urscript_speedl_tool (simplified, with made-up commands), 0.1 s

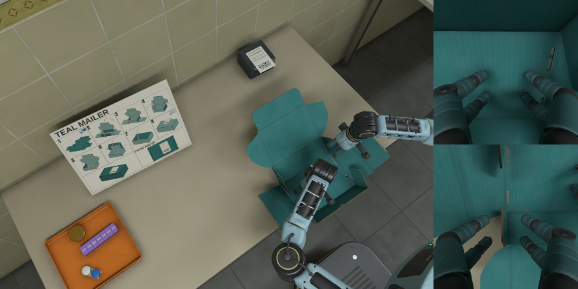R 436 1236 532, -7 99 10, -84 0 -54, 43, tips 18 -30 131, 19 29 131, -19 29 131, -19 -29 130. L 327 1314 385, 0 100 0, -84 0 -54, 49, tips 19 34 130, 19 -32 130, -19 -31 130, -19 31 130. Base. Camera 1331, -1 92 40, 100 1 0

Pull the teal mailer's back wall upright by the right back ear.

right: speedl(in_tool([0.002, 0.002, 0.040, 0.00, 0.00, 0.00]), a=5)
right: rq_move(149)
right: set_thumb([0.000, 0.000, 0.000])
right: set_index([0.000, 0.000, 0.000])
right: set_middle([0.000, 0.000, 0.000])
right: set_ring([0.000, 0.000, 0.000])
left: speedl(in_tool([0.000, 0.000, 0.000, 0.00, 0.00, 0.00]), a=5)
left: rq_move(128)
left: set_thumb([0.000, 0.000, 0.000])
left: set_index([0.000, 0.000, 0.000])
left: set_middle([0.000, 0.000, 0.000])
left: set_ring([0.000, 0.000, 0.000])
set_base([0.000, 0.000, 0.00])
